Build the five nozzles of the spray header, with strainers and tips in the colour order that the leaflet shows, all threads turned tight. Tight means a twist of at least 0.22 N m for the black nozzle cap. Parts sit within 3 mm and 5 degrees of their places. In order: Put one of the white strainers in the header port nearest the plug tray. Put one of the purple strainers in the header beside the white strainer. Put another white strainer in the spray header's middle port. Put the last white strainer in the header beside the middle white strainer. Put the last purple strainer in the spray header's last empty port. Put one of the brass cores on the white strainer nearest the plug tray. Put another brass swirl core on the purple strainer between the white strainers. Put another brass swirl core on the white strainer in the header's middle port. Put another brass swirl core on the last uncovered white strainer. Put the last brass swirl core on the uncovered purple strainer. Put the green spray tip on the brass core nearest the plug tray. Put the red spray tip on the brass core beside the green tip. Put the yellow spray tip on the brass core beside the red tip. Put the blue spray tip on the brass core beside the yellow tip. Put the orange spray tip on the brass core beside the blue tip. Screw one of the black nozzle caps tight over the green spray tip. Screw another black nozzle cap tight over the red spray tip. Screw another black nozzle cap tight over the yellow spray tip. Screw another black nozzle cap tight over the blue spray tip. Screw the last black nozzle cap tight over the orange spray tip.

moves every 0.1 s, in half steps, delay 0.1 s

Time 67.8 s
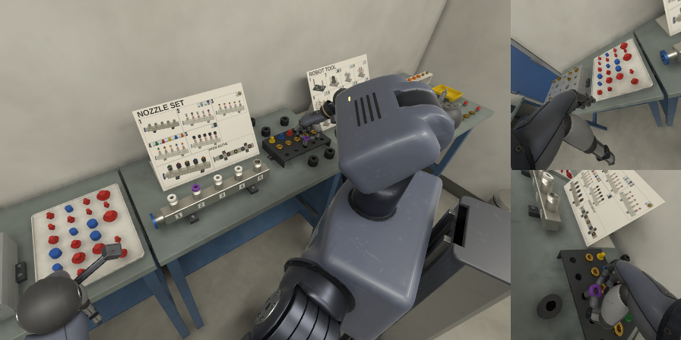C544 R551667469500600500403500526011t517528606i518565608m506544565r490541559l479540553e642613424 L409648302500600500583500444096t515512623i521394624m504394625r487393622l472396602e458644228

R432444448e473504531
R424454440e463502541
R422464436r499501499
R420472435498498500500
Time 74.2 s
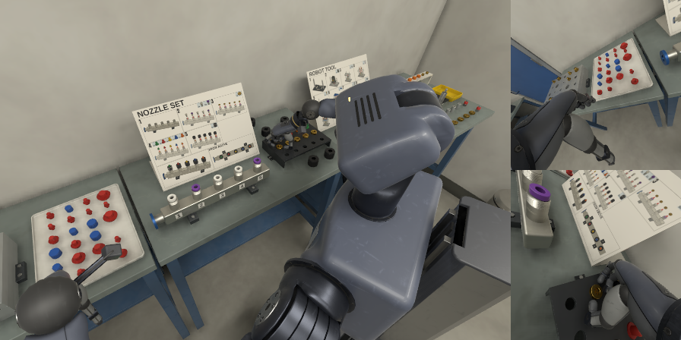C544 R525681468500600500403500525022t517521606i517572607m506544574r490540566l479539559e623614442 L409648302500600500583500444096t515512623i521394624m504394625r487393622l472396602e458644228

Ri500500501
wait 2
Rt500505500i500496501
R502502500500502500500
Ri501495500
Rt501503500i501495500
Ri501495500
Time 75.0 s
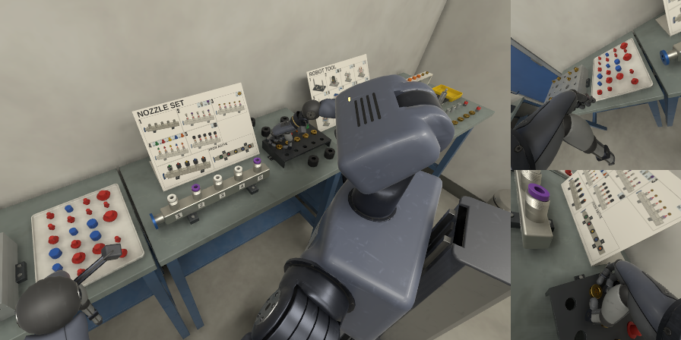C544 R525681468499600500403500526015t517526606i518567607m506544574r490540566l479539559e624614442 L409648302500600500583500444096t515512623i521394624m504394625r487393622l472396602e458644228

R500502502i500495500
Rt500498500i499500500
Rt500501499i500498499m500500498r500500498l500500499
Rt499502499m500500497r500500497l500500497
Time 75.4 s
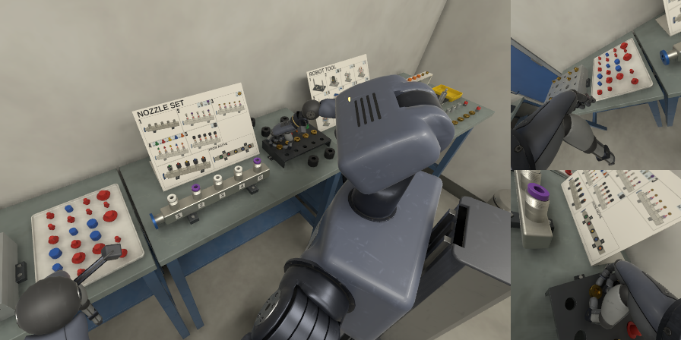C544 R525681468500600500403500526013t517526606i518565607m506544573r490540565l479539559e623614442 L409648302500600500583500444096t515512623i521394624m504394625r487393622l472396602e458644228

Rt500504499i501497499m500500497l501500497
R500496500i501496499m500500497r500500497
R500488500t500503499m500500497r500500497l501501497
R500480500m500500497
R498472498m500500497r500500497
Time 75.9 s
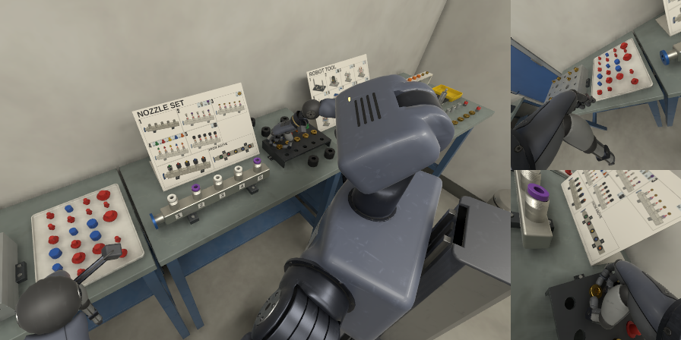C544 R525680468500600500403500526012t517528606i518565608m506544569r490540561l479539555e624613442 L409648302500600500583500444096t515512623i521394624m504394625r487393622l472396602e458644228

R490458490m500500497r500501497l500501498
R477446481
R457442463
R438446446m500501498r500501499l500501499
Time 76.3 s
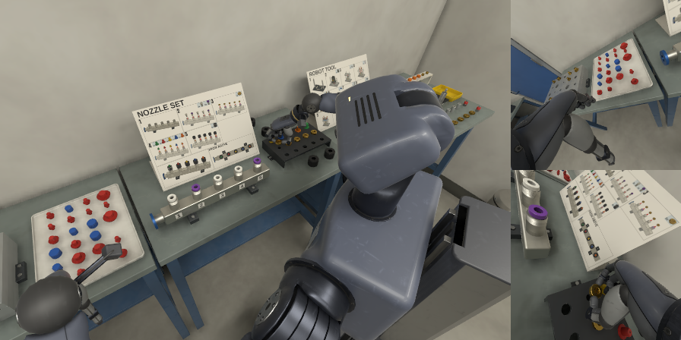C544 R522670465500600500403500526012t517528606i518565608m506544566r490541558l479541553e622613443 L409648302500600500583500444096t515512623i521394624m504394625r487393622l472396602e458644228

R428452434
R424460430e435500534 Le500498500
R422468428e423496536
R422472430e415494535
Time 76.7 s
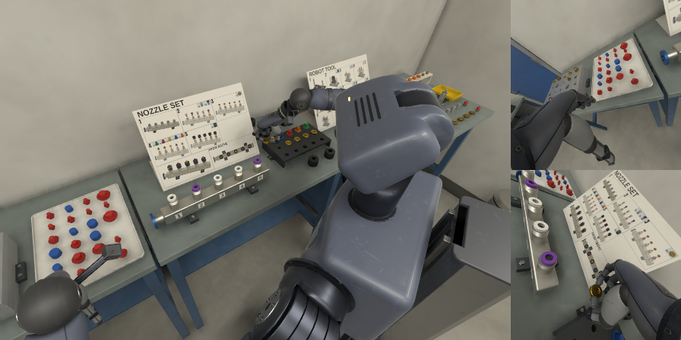C544 R507661451500600500403500526012t517528606i518565608m506545564r490542558l478541552e609614450 L409648302500600500583500444096t515512623i521394624m504394625r487393622l472396602e458644228

R422476428e407496531
R420478427e401494525
R420480427e395492519
R420484427500498500500e394492513
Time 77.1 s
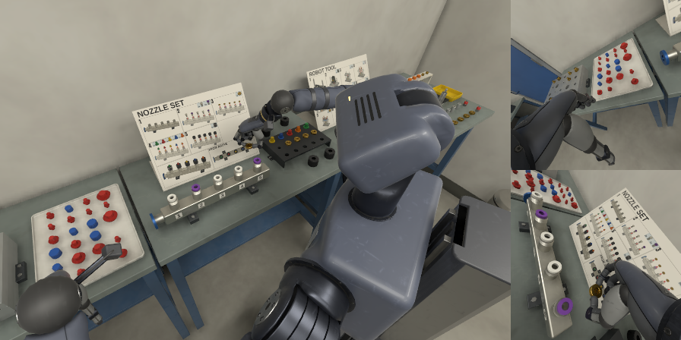C544 R490656436500600500403500526012t517528606i518565608m506545564r490542558l478541552e588612455 L409648302500600500583500444096t515512623i521394624m504394625r487393622l472396602e458644228

R420486427e390494505
R420486427e390488498
R420488427
R420490427
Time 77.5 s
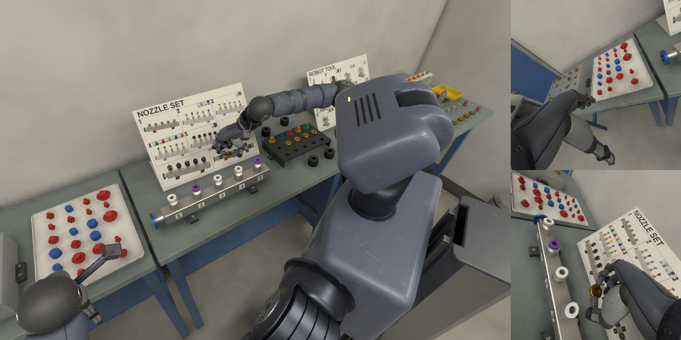C544 R473653420500600500403500525012t517528606i518565608m506545564r490542558l478541552e564610454 L409648302500600500583500444096t515512623i521394624m504394625r487393622l472396602e458644228

R420492427
R420496427
R420498427
R420500427e400492449
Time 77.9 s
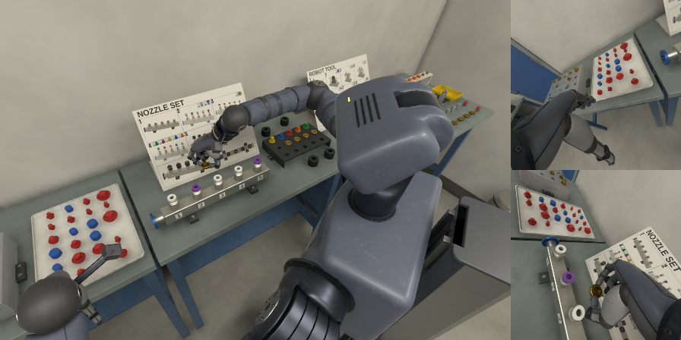C544 R456652404501600500403501525012t517528606i518565608m506545564r490542558l478541552e541610447 L409648302500600500583500444096t515512623i521394624m504394625r487393622l472396602e458644228

R422504426e408492445
R424510428e418496443
R438520444e432508448
R455526461 Le500502504
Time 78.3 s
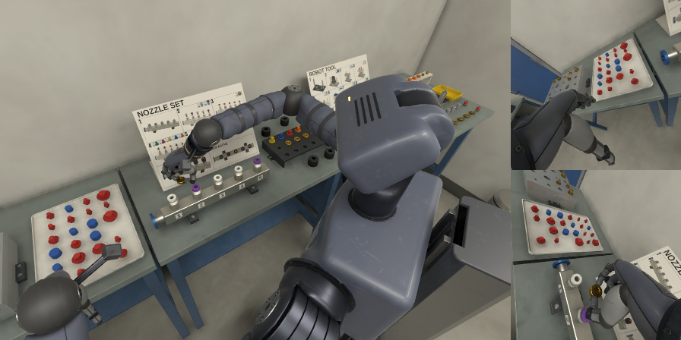C544 R439653389501600500403501525012t517528606i518565608m506545564r490542558l478541552e523609435 L409648302500600500583500444096t515512623i521394624m504394625r487393622l472396602e458644228

R479528481
R496528494
R500518502
R502512502
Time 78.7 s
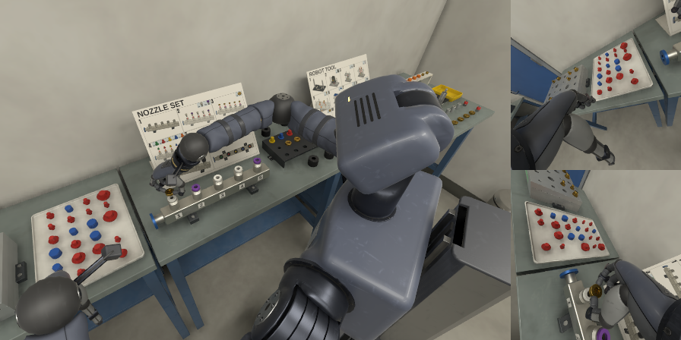C544 R435659385500600500403500525012t517528606i518565608m506545564r490542558l478541552e520612432 L409648302500600500583500444096t515512623i521394624m504394625r487393622l472396602e458644228

hold
hold
R500500500
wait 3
R502502500
R502506500
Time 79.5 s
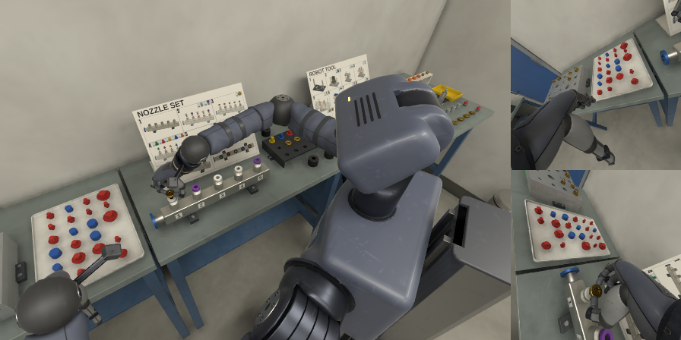C544 R435660385500600500403500525012t517528606i518565608m506545564r490542558l478541552e520613433 L409648302500600500583500444096t515512623i521394624m504394625r487393622l472396602e458644228

R502510500
R500512500
R500512500
R500508500
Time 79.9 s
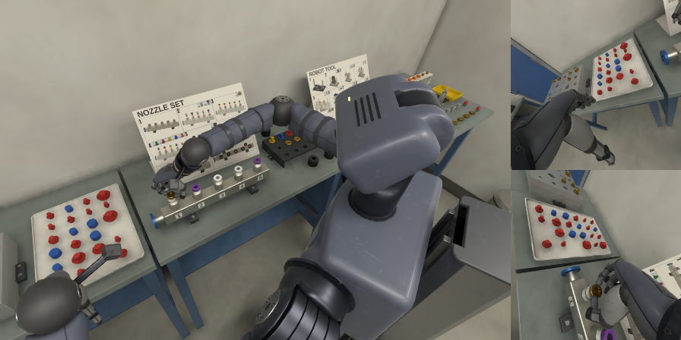C544 R435662385500600500403500525012t517528606i518565608m506545564r490542558l478541552e520614433 L409648302500600500583500444096t515512623i521394624m504394625r487393622l472396602e458644228

hold
hold
Rt500501499i500497499
R500500500500502500500t500499500i500499500
Rt500498500i500502500
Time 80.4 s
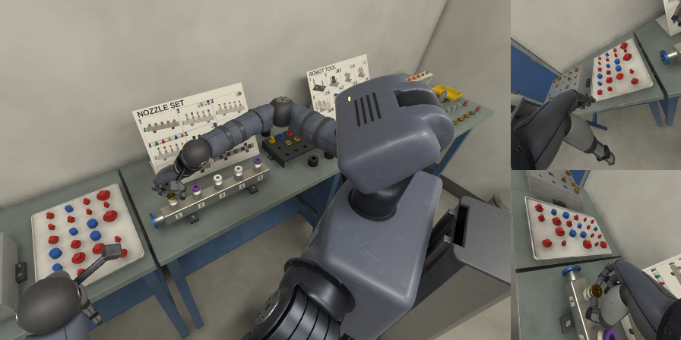C544 R435663385500600500403500525012t517528606i518565608m506545564r490542558l478541552e520615433 L409648302500600500583500444096t515512623i521394624m504394625r487393622l472396602e458644228

Rt500497500i500503500
Rt500496500i500504500
Rt499495500i499506500m500499503r500500502l500499502
R500494500m500499505r500499504l500498504
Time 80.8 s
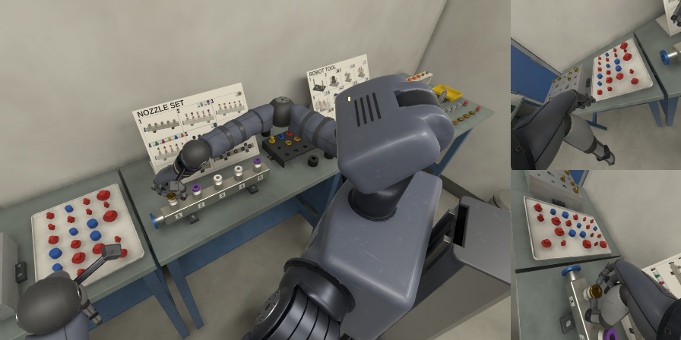C544 R435663385500600500403500526018t517524606i518568608m506545564r490542558l478541552e520615433 L409648302500600500583500444096t515512623i521394624m504394625r487393622l472396602e458644228

R500488500m500500506l500499503
R500480500m500500506l500500503
R504474504m500500505r500500502l500500503
R519470515r500500502l500500502e514478514
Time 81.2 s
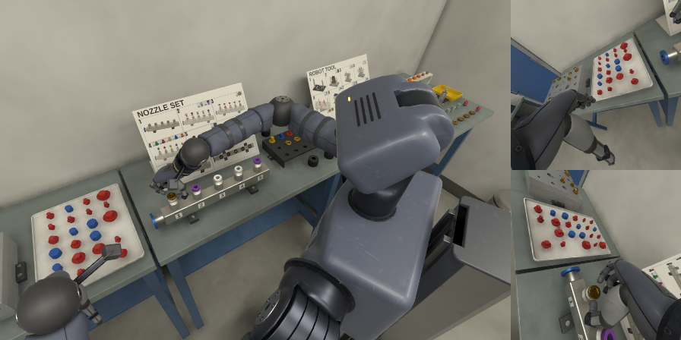C544 R435660385500600500403500526022t516521606i517573608m506544571r490541562l478540556e521613433 L409648302500600500583500444096t515512623i521394624m504394625r487393622l472396602e458644228

R535470531m500500502r500500502l500500502e535476529
R556474550r500500502
R574484566r500500502
R580486571r500500502
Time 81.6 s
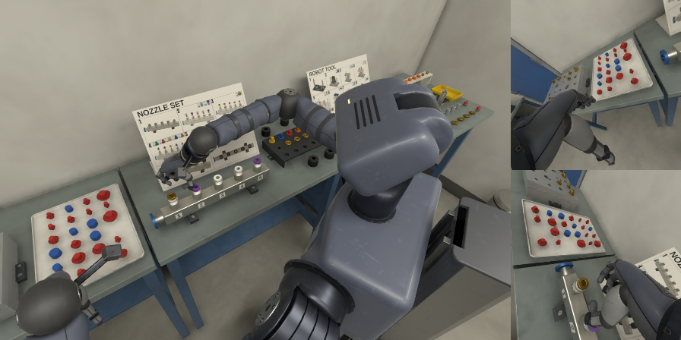C544 R444654393500600500403500526022t516521606i517573608m506544574r490541564l478540558e532610442 L409648302500600500583500444096t515512623i521394624m504394625r487393622l472396602e458645228

R582496571l501499501
R582498571e595498543
R580500571e603496539
R580502571
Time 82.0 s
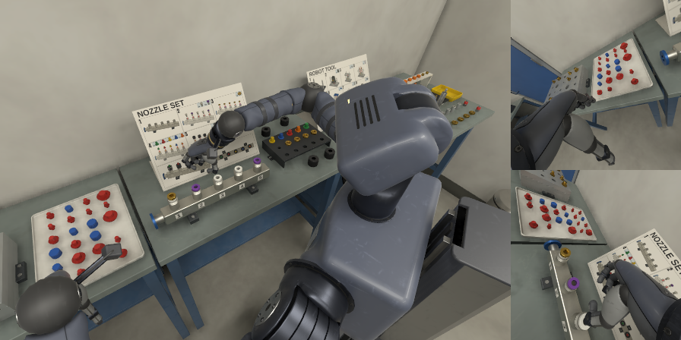C544 R461653408499600500403499526022t516521606i517573608m506544574r490541566l479539559e553610452 L409648302500600500583500444096t515512623i521394624m504394625r487393622l472396602e458644228

R582506569
R580506571
R580506571
R580508571
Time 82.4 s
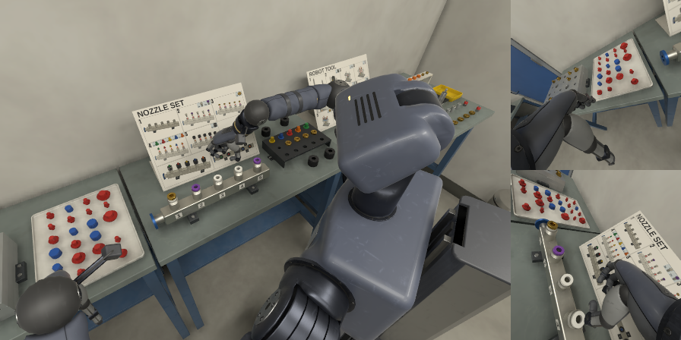C544 R478654424500600500403500526022t516521606i517573608m506544574r490541566l479539559e577612456 L409648302500600500583500444096t515512623i521394624m504394625r487393622l472396602e458644228

R580510569
R580512569500498498500
R580512571
R580514571
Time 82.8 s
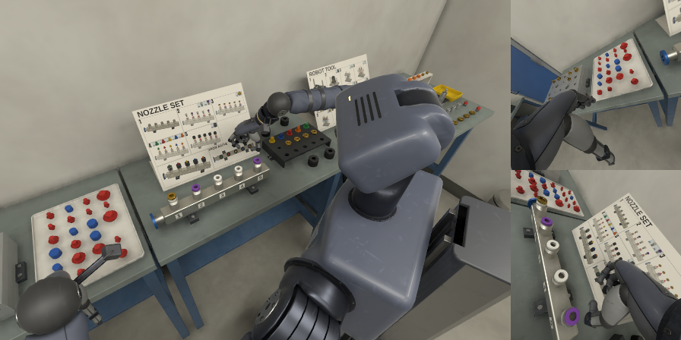C544 R496656439500600500403500525022t516521606i517573608m506544574r490541566l479539559e600614453 L409648302500600500583500444096t515512623i521394624m504394625r487393622l472396602e458644228

R580516571
R580518569
R580520569
R578524570
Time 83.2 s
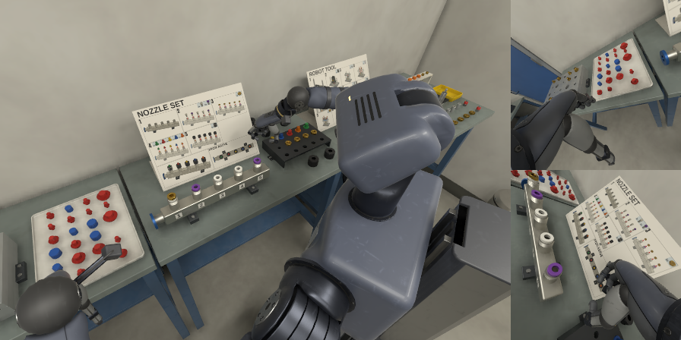C544 R513660454500600500403500525022t516521606i517573608m506544574r490541566l479539559e618613445 L409648302500600500583500444096t515512623i521394624m504394625r487393622l472396602e458644228

R578530568
R576536568e547500468
R570542564e537502475
R554548548e523502483
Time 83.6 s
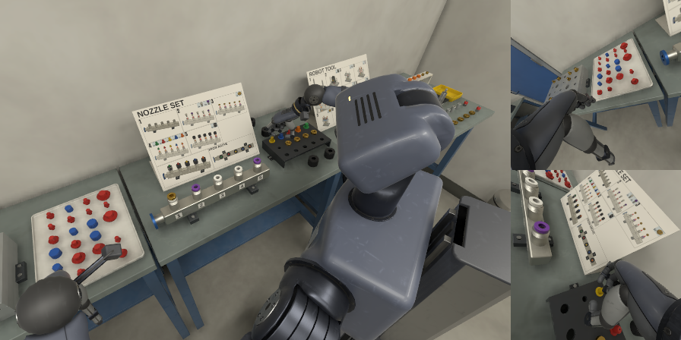C544 R529667469500600500403500525022t516521606i517573608m506544574r490541566l479539559e628613438 L409648302500600500583500444096t515512623i521394624m504394625r487393622l472396602e458645228

R537552531e512498494
R519546515e502500500
R504536506e498500504
R500528500e496502504
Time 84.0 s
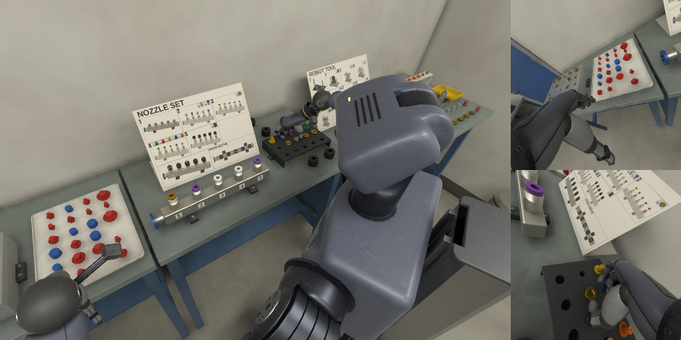C544 R535677475500600500403500525022t516521606i517573608m506544574r490541566l479539559e629613438 L409648302500600500583500444096t515512623i521394624m504394625r487393622l472396602e458644228

R500520498e498502502
R500514498
R500508500
R500504500
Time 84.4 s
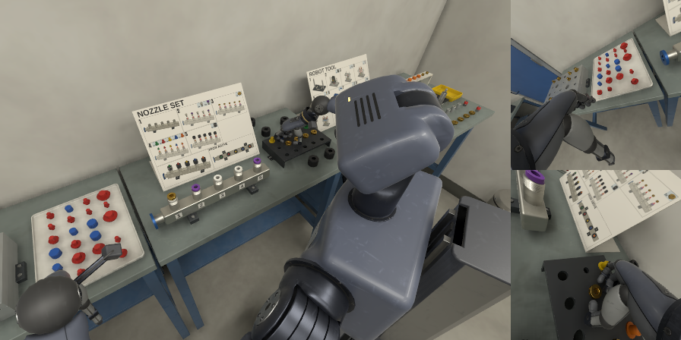C544 R535681475500600500403500525022t516521606i517572607m506544574r490541566l479539559e629613438 L409648302500600500583500444096t515512623i521394624m504394625r487393622l472396602e458644228

hold
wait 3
Rt501505500i500496501
R500502500500502500500
Ri500495501
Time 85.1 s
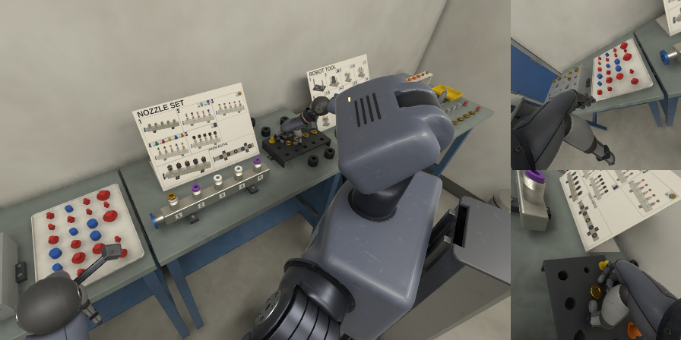C544 R535681475500600500403500525020t517523607i517571607m506544574r490541566l479539559e629613438 L409648302500600500583500444096t515512623i521394624m504394625r487393622l472396602e458644228

Rt500502500i500495500
Rt500502500i501495500
Ri501495500
Rt500499500i500500501
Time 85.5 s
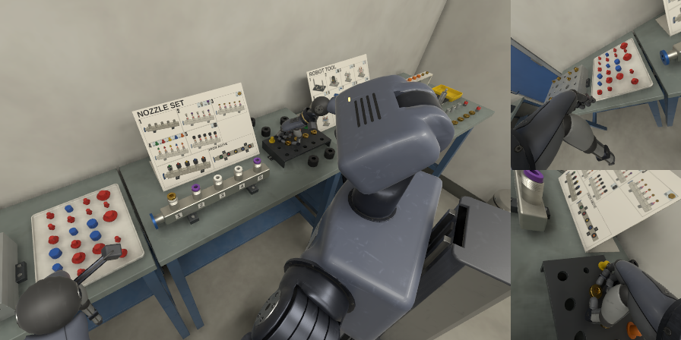C544 R535681475500600500403500526013t517526607i518565607m506544574r490541566l479539559e629613438 L409648302500600500583500444096t515512623i521394624m504394625r487393622l472396602e458644228

Rt500501499i500499499m500500499r500500499l500500499
Rt500502499i500498499m500500497r500500497l500500497
hold
R500496500t500503499i500496499m500500497r500500497
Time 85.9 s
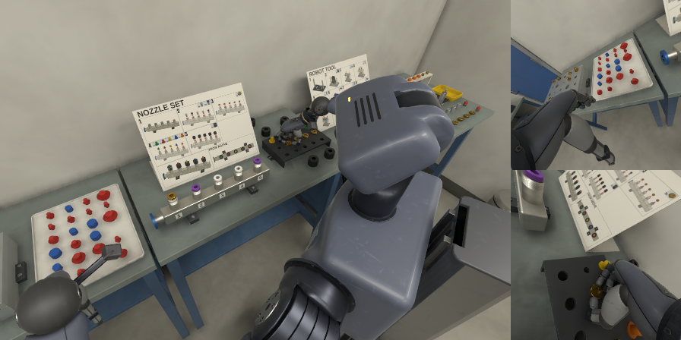C544 R535681475500600500403500526013t517527606i518565607m507544572r490541563l479539557e629613438 L409648302500600500583500444096t515512623i521394624m504394625r487393622l472396602e458644228

R500488500m500500497r500500497l501501498
R500480500i501495499m500500497l501501498
R500470498t500503499m500500497r500500497l501501498
R492456490m500500497r500500497l500500498
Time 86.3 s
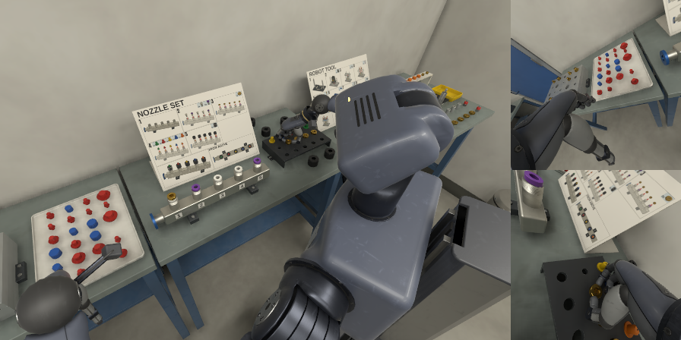C544 R535677475500600500403500526012t517528607i518565608m507544568r490541561l479540555e630613437 L409648302500600500583500444096t515512623i521394624m504394625r487393622l472396602e458644228

R477444481
R455440461m500500497r499501498l500501498
R436442444
R426450432
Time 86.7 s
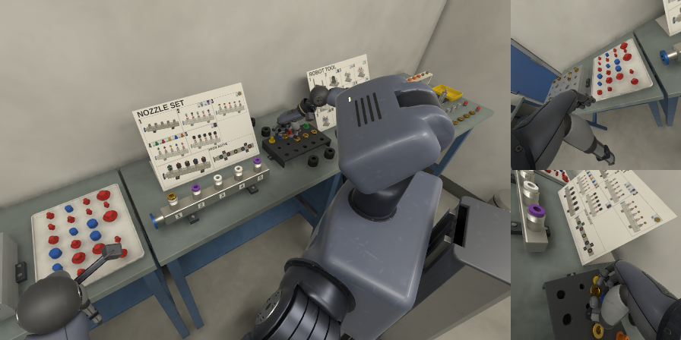C544 R527665467500600500403500526012t517528607i518565608m507544565r490541558l479541552e627613440 L409648302500600500583500444096t515512623i521394624m504394625r487393622l472396602e458644228

R422460428
R422468426
R420470425
R420474425500498500500e419496539 Le500498500
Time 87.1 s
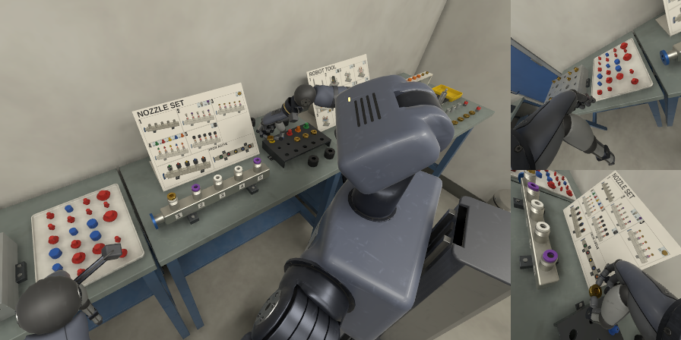C544 R510658451500600500403500526012t517528607i518565608m507544564r490541558l479541552e614614447 L409648302500600500583500444096t515512623i521394624m504394625r487393622l472396602e458644228

R418478425e409490537
R418480425
R417484423
R417486423
